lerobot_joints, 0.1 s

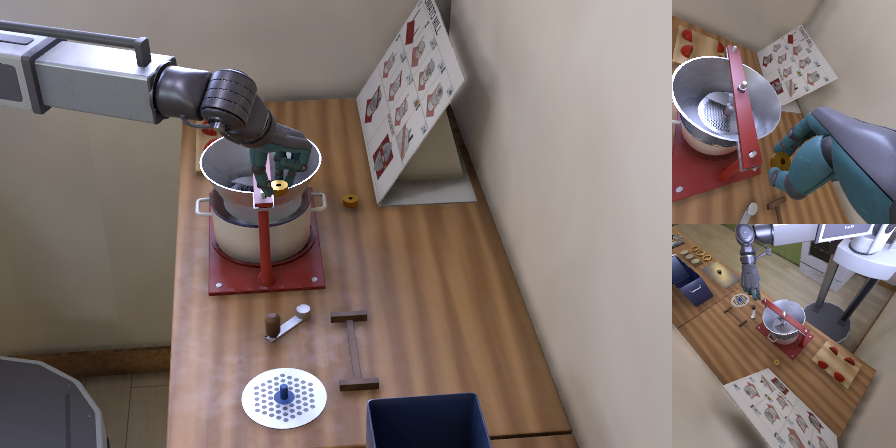R joints 34 93 173 35 -82 -75, 666 -283 222, 0 -1 -100, 77 64 -1, 20, tips 15 27 122, 23 61 123, 6 65 123, -8 28 64, -17 31 56. Torso joints 694. Base. Camera 461 -1678 1142, 17 80 -58, 98 -21 0
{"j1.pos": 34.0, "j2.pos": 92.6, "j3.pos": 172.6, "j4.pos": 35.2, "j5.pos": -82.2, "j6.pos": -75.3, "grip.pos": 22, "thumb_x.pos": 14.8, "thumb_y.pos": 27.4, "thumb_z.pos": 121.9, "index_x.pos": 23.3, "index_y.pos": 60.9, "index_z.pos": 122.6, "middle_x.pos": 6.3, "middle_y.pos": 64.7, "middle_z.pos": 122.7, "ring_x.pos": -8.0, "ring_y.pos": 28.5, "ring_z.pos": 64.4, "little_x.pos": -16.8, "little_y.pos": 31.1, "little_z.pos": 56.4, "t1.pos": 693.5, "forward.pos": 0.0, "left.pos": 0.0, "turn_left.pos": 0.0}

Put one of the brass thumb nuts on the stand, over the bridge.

{"j1.pos": 33.4, "j2.pos": 92.7, "j3.pos": 150.5, "j4.pos": 35.6, "j5.pos": -83.7, "j6.pos": -77.1, "grip.pos": 6, "thumb_x.pos": 15.9, "thumb_y.pos": 41.3, "thumb_z.pos": 117.9, "index_x.pos": 22.4, "index_y.pos": 56.0, "index_z.pos": 121.7, "middle_x.pos": 6.1, "middle_y.pos": 57.8, "middle_z.pos": 120.0, "ring_x.pos": -8.2, "ring_y.pos": 28.5, "ring_z.pos": 63.3, "little_x.pos": -16.0, "little_y.pos": 30.9, "little_z.pos": 57.6, "t1.pos": 693.5, "forward.pos": 0.0, "left.pos": 0.3, "turn_left.pos": 0.0}
